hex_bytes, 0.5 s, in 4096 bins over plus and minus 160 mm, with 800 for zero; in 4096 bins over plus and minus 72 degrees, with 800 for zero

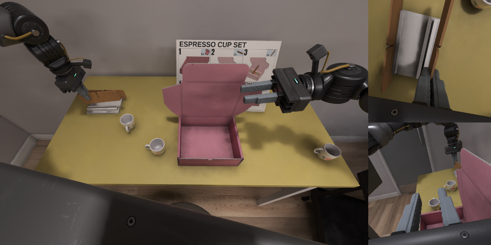R 161 283 288, -99 17 1, 1 0 100, 28. L -407 470 465, 12 99 0, 2 0 -100, 2. Base. Camera 583, 0 82 57, 100 0 0

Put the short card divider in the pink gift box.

800800800800800800BF8D49AB683A7FEA02810FFF800800800
